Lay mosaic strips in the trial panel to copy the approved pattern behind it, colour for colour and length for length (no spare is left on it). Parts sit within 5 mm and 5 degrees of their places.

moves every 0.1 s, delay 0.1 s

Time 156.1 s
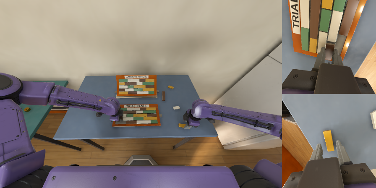C552 R577658309500600500516500599040e632564258 L463658321500599515501515401022e399551294 E500552

R500516500 L500511499
R499512500 L500507498
R500508500 L499504497
R500505500 Le498504500
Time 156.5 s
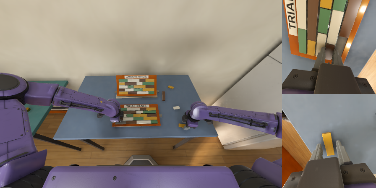C552 R577663309500600500516500599040e631564261 L463661321500599515501515401022e401553295 E500552

R500503500
L500501499
hold
hold
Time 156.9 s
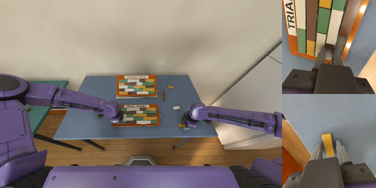C552 R577664309500600500516500599040e630564262 L463661321500599515501515401022e400554295 E500552

R500500499
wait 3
R500500500500500500474 L500500499499500500518
hold
hold
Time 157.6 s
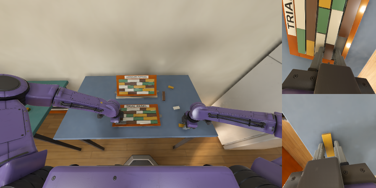C552 R577664309500600500516500599022e630564262 L463662321500599515501515401040e400554295 E500552

L500499500500500500500
R500496500 L500496500
R500489500 L500489500
R494481500 L494482502500499500500
